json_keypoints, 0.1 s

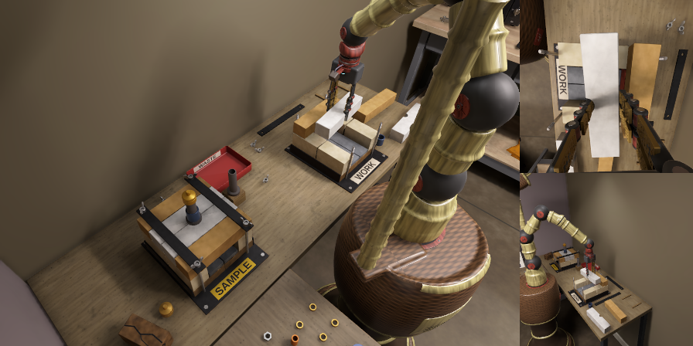R 493 -36 209, 0 0 -100, 88 48 0, 45. Base. Camera -327 612 981, 62 -26 -74, -39 -92 0
{"arm": {"points": [492.4, -36.7, 328.9, 464.3, -51.7, 208.8, 521.1, -20.9, 209.0]}, "base": [0.0, 0.0, 0.000]}

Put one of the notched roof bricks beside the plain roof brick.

{"arm": {"points": [488.1, -39.4, 304.4, 463.9, -50.0, 184.3, 512.7, -28.4, 184.5]}}
